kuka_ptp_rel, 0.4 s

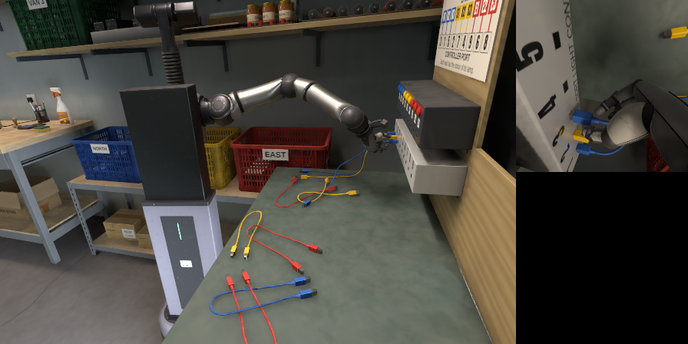R joints 147 69 -117 72 113 -78 83, -11 -765 183, 56 -82 -9, 3 13 -99, 11, tips 13 22 105, 13 56 105, 5 36 62, -8 33 56. Torso joints 735. Base. Camera -1060 -458 521, 91 14 -39, 12 -99 -7

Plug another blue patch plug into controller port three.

PTP_REL {A1 -0.02, A2 -0.21, A3 0.06, A4 0.27, A5 -0.08, A6 -0.02, A7 -0.08}
GRIP(9.3)
SET_thumb({thumb_x 0.1, thumb_y 3.4, thumb_z 0.0})
SET_index({index_x 0.6, index_y -2.4, index_z 0.0})
